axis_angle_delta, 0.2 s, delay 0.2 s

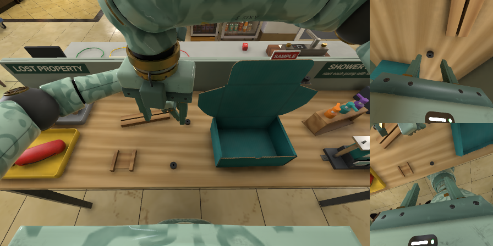R 339 42 1095, 1 0 -100, -12 -99 0, 64. L 529 24 871, -1 -37 -93, 100 -1 -1, 48. Base. Head 0 55. Camera 142 0 1353, 57 0 -82, 0 -100 0

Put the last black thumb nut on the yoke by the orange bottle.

right position: 0.0 0.0 0.0
left position: -0.1 -1.0 -1.3; rotation: -0.13 -0.91 -0.39 0.1
base: 0.0 0.0 0.0
